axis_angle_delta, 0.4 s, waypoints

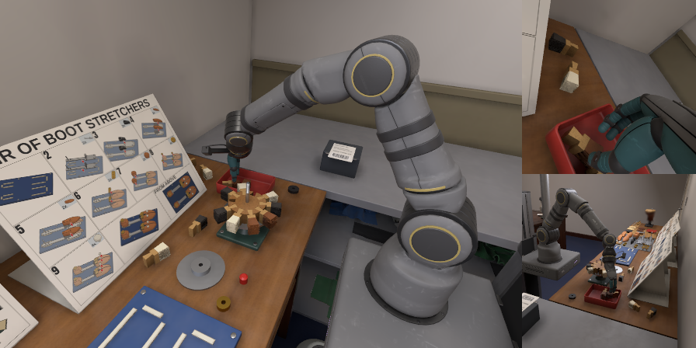R 520 -178 56, 0 1 -100, 42 -91 -1, 25, tips 12 20 105, 20 57 105, 5 58 106. Base. Camera 209 430 486, 30 -80 -53, -92 -38 6

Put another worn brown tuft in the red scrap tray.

position: -3.6 3.3 7.7; rotation: -0.01 0.04 -1.00 9.3; gripper: 2.5; thumb: 0.0 0.1 0.0; index: 0.0 0.0 0.0; middle: 0.0 0.0 0.0
base: 0.0 0.0 0.0
